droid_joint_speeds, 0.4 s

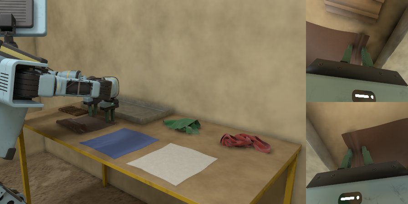R joints 105 13 -90 61 81 -82 -42, 612 -91 813, 1 0 -100, -100 -1 -1, 30. L joints 105 10 -91 56 82 -81 -43, 620 80 813, 1 0 -100, 100 0 1, 28. Torso joints 406. Base. Camera -471 -1357 1366, 73 63 -26, 65 -76 1

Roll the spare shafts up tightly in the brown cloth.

[0.00, 0.02, -0.01, 0.06, -0.01, -0.02, 0.05, 0.81, 0.00, 0.04, -0.01, 0.09, 0.00, 0.00, 0.05, 0.83, 0.000, 0.000, 0.000, 0.000]
